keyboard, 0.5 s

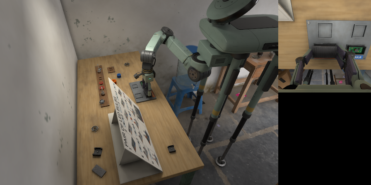R 34 728 869, 0 100 0, -27 0 96, 71. Base. Camera 1657, -2 65 76, 100 3 0

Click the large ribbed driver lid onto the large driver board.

> f13 x10
